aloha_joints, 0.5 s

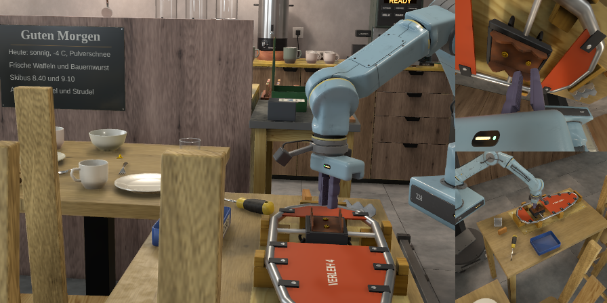R joints -45 51 -28 73 5 71 158, 602 320 100, 1 1 -100, 28 -96 -1, 14. Torso joints 486. Base. Camera 1077 1417 445, -25 -95 -21, -97 25 2
[-0.783, 0.896, -0.481, 1.271, 0.087, 1.248, 2.760, 0.20, 0.486, 0.000, 0.000, 0.000]

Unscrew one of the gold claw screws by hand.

[-0.777, 0.914, -0.477, 1.270, 0.100, 1.229, 2.759, 0.20, 0.486, 0.000, 0.000, 0.000]
